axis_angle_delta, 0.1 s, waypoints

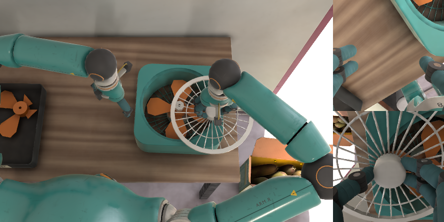R 401 -294 168, -1 -1 -100, -10 99 -1, 31, tips 0 -25 145, 12 23 146, -12 25 146. L 392 -12 175, 0 0 -100, -59 -80 0, 80, tips 0 49 146, 12 -48 146, -12 -48 147. Base. Camera 22 -200 1156, 35 4 -94, 12 -99 0

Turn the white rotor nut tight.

right position: 1.2 2.9 0.0; rotation: 0.92 -0.37 0.12 0.3; gripper: 1.8; thumb: 0.0 3.2 -1.4; index: 0.0 -2.6 -1.1; middle: 0.0 -2.9 -1.3
left position: -0.8 2.8 0.5; rotation: 0.85 -0.25 -0.46 0.5; gripper: 8.0; thumb: 0.0 0.0 0.0; index: 0.0 0.0 0.0; middle: 0.0 0.0 0.0
base: 0.0 0.0 0.0
